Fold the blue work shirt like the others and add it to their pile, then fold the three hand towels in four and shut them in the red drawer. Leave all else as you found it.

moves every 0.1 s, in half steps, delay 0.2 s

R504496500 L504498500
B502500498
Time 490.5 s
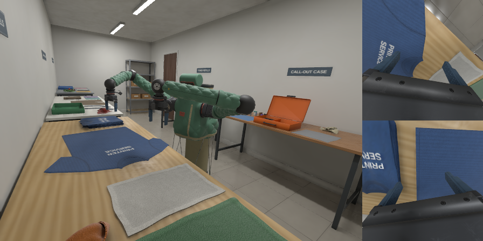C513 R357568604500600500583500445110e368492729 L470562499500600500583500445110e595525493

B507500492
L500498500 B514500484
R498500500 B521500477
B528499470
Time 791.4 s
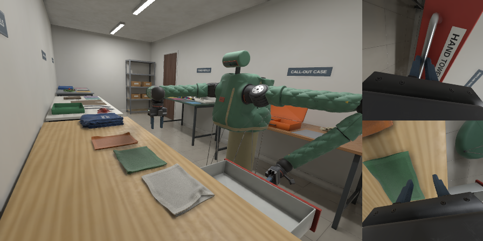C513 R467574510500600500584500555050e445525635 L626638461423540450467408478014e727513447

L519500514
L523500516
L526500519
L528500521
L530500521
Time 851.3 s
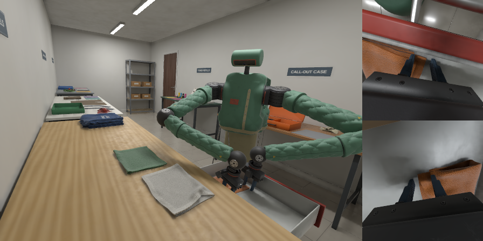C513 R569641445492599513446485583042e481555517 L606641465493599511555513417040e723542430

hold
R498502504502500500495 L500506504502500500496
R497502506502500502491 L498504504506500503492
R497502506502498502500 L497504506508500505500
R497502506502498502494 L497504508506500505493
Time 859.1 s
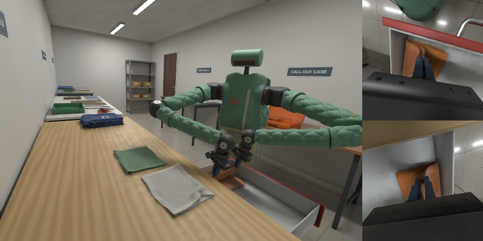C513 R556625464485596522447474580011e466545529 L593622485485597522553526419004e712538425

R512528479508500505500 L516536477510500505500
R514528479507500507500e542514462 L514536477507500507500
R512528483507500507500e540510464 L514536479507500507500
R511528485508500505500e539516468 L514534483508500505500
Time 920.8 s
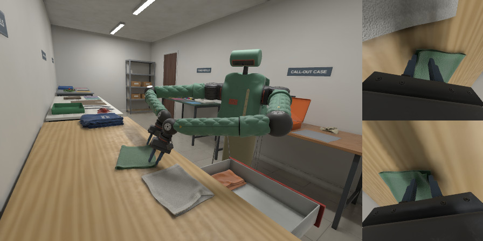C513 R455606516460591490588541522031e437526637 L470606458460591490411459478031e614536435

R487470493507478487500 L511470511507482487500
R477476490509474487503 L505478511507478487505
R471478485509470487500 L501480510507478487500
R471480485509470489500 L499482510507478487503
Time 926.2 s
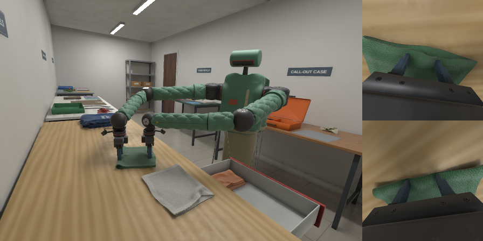C513 R420610476501600500477500597064e435528599 L460610486500600500523500403064e583540459

R502502502500500500500 L504506500
hold
R502502502500500500494 L504506500500500500494
hold
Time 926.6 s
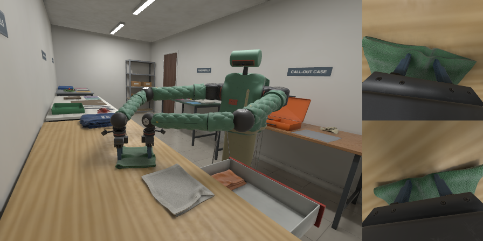C513 R420610476500600500477500597057e435528599 L460610486500600500523500403058e583540458

hold
hold
R502502502500500500494 L504506500500500500493
hold
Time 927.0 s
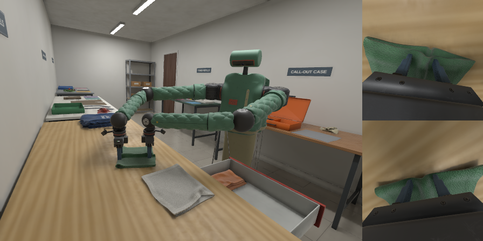C513 R420610476500600500477500597052e435528599 L460610486500600500523500403053e583540458

hold
hold
R502502502500500500494 L504506502500498500493
hold
L504506500500500500500
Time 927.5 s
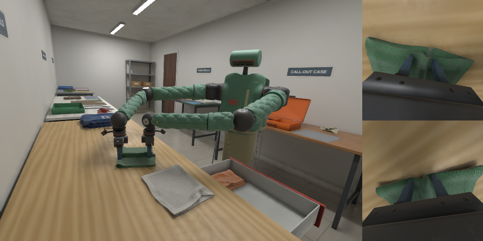C513 R420610476501600499477501597041e435528599 L460610486500600500523500403041e583540458

hold
R502502502502500502493 L504506500500500500494
hold
R502502500500500500500
hold
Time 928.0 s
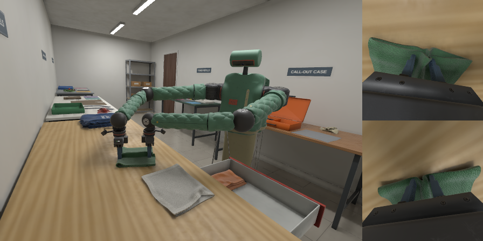C513 R419610476500600500477500597035e435528599 L460610486500600500523500403036e583540458

R502502502500500500494 L504506500500500500493
hold
hold
hold
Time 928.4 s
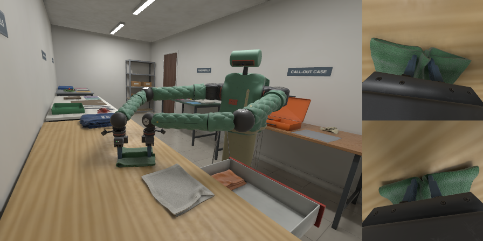C513 R419610476500600500477500597029e435528599 L460610486500600500523500403030e583540458

R502502502500500500493 L504508500500500498492
hold
L504506502500500500490
L504506500500500500490
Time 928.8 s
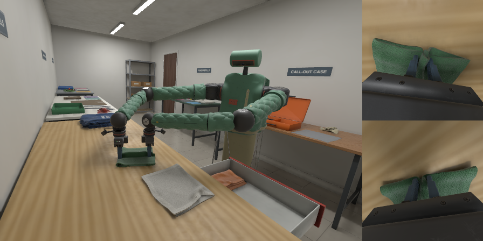C513 R419610476501600500477500597023e435528599 L460610486500600500523500403024e583540458

R502504502500500502494 L504508500500500500491
L504508500500500500491
L504508500
hold
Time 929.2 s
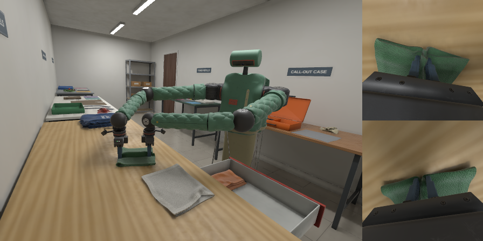C513 R420610476500600499477501597019e435528599 L460610486500600500523500403016e583540458

hold
R502496500 L502496500
hold
L504500502500500500503
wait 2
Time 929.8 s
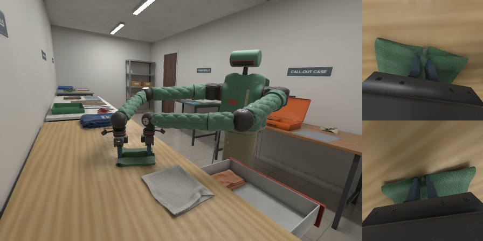C513 R419610476500600500477500597018e435528599 L459609486500600500523500403014e583540458

hold
R502500502500500500492 L504502500500500500492
R502502502500500500491 L504502500500500500491
R502502502500500500491 L504502502500500500491
R502502502500500500493 L504502502500500500493
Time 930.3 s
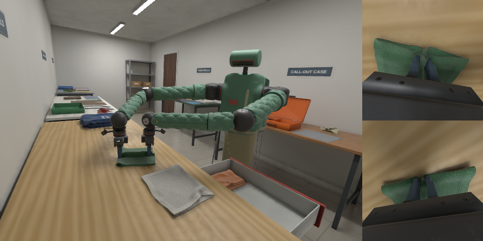C513 R419610476500600500477500597018e435528600 L460609486500600500523500403018e583540458

R502502502500500500493 L504502500500500500493
R502502502500500502493 L504504500500500500494
R502500502500500502494 L504504500500500500494
R502500502500500500494 L504502500500500500494
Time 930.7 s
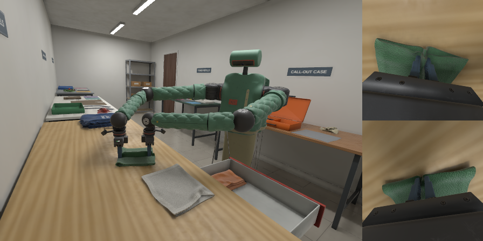C513 R419610476500600499477501597011e435528600 L460609486500600500523500403013e583540458

R502502500500500500494
hold
hold
hold
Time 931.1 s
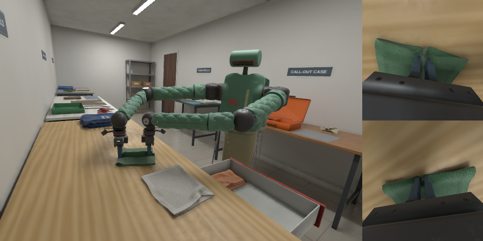C513 R420610476500600499477501597011e435528600 L460609486499600500523501403012e583540458

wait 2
R502490502 L504492500
R502474502 L506476501
R504448502 L508452501
R510426501 L510430501
R516414498500498500500e499476488 L516418500500498500500e496462496
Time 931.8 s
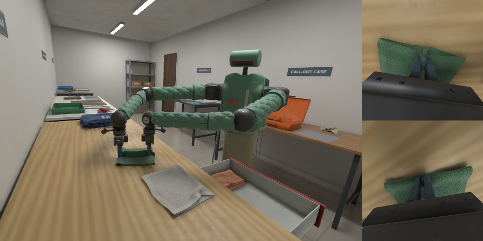C513 R419607476500600499477501597011e435527600 L460607486499600500523500403011e584539458

R523416494502496500500 L522418498500496500500
R533418487502494500500 L531420493500494498500
R540424484500494500500 L539426492500494498500
R546430480500494500500 L543432490500494500500
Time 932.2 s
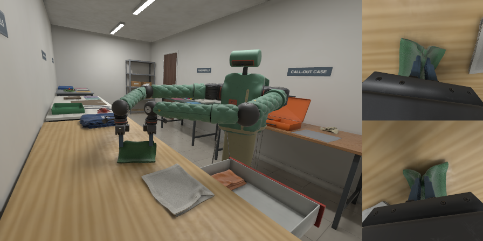C513 R423591475500600500475500597011e435522601 L463591485499600500525500403011e586531454

R552438479500494500500 L549438489500492500500
R561452476500494500500e502488462 L558452485500492500500e533484473
R569466472500492500500e502490458 L566464482500492500500e543490468
R575478471500492500500e507498452 L572480481500494498500e549498467
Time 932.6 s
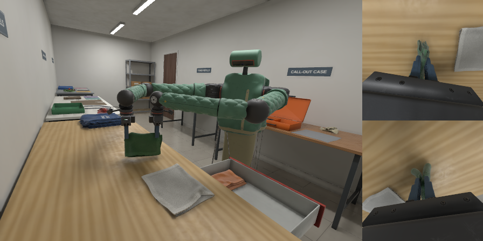C513 R431578471500600500471500596011e435518598 L471579483499600500529500404011e593525447

R579488469500494500500e507504450 L577490477500494498500e551506467
R579494467500494500500e509506449 L577494475500492498500e555510467
R581494468500494500500e511508445 L577494475502492500500e557508467
R581492470500494500500e511508443 L577494477502494500500
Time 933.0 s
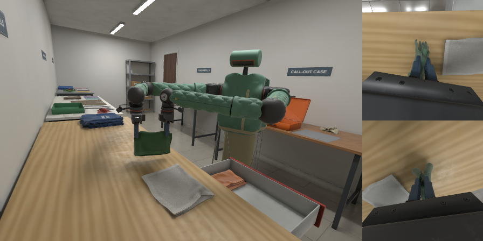C513 R448574464500600500466500594011e436516591 L487574478500600499534500406011e605523438

R581494470500494500500e511504445 L578494477500494500500
R581494468500492500500 L578492477500492498500
R581494468500492500500 L578494477500492498500
R583492468500494498500 L578494477500494500500
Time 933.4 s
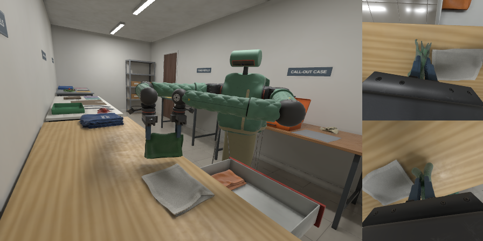C513 R465573457499600500462500592010e437515582 L503573473499600500538500408011e621522430

R581492468498494498500 L577494477500494500500
R581494468498494500500e520502436 L579494475500492498500
R583494468500494500500e525500430 L579494475500492498500
R581492468500494500500e525502432 L579494475500494500500
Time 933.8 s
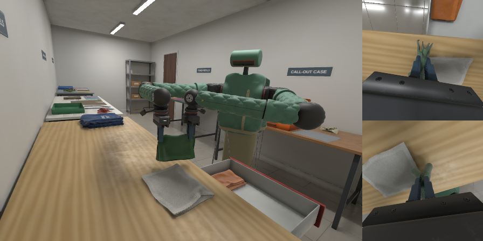C513 R482572450500600500457500590010e440516571 L519572467499600500542500409011e636523425

R581494468500494500500e526506434 L577494477500494500500
R581494470500494500500e528508434 L577494477502494500500
R583494468500492500500e533510429 L578492477502492500500
R581494468498492500500e535506431 L578494477500492500500
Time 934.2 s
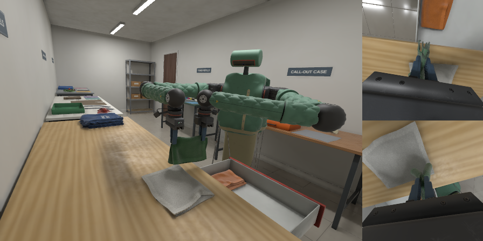C513 R499572443500600500454500589010e445515559 L535572462500600499546500411011e652523421

R581494468498494500500e537504431 L579494475500494498500
R581494470500496500500e539506431 L579496475500494498500
R583498472500496500500e541510432 L578500477500494498500
R583502472500496500500e540512434 L580504478500494500500
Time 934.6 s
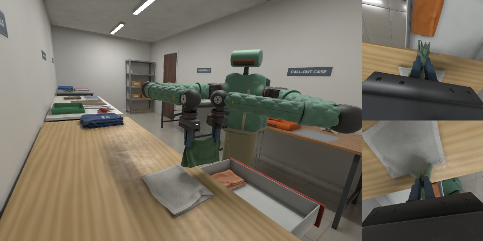C513 R513571436500600500450500587010e451514546 L549571457500600500550500413011e669523419

R583506474498496500500e544510434 L582506478
R585508474 L582508478
R585508476 L582510478500498498500
R583510476500498500500 L582512478e583508514
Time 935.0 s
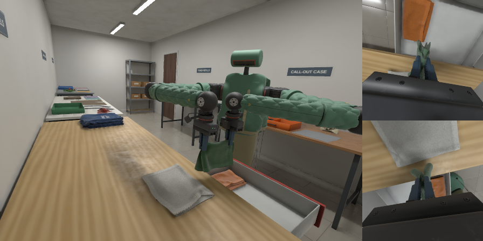C513 R530572430500600500448500585010e459515534 L566572452500600500553500415011e687524419

R578512477 L578510479500498500500e585502516
R580512478 L580510480500498500500
R580510478e553516445 L580510480
R578506477498498500500e555510445 L578508479500498498500
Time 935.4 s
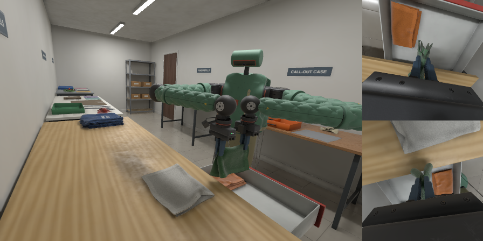C513 R550575424499600500447500585010e468517522 L586575446499600500554500416011e707524422

R580510478e557512447 L578510479
R578514479500498498500e561518446 L578514481500498500500
R579508475 L577508477
R575518477 L575518477500496500500
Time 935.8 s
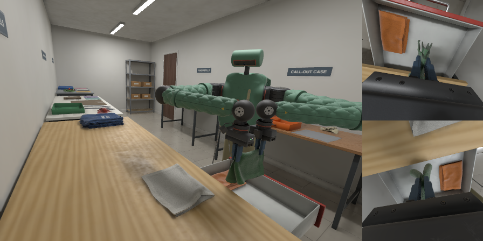C513 R568578418499600500446500584010e479518511 L603578441500600500554500416011e725524428

R571518473498498500500 L571520475
R561532472 L561534474e553504531
R551544469 L551542469
R543554466 L545552466
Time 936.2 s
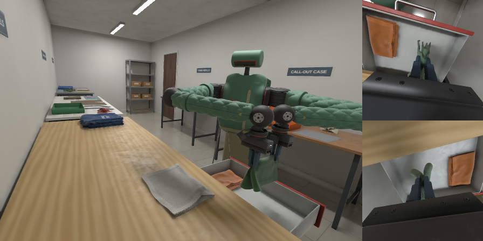C513 R584582412500600500445500583009e491521501 L618583435499600500555500417011e743526436

R540560464e564538466 L542560464
R537558465e561534470 L537558465
R535554467 L535556467
R526542476 L526542476
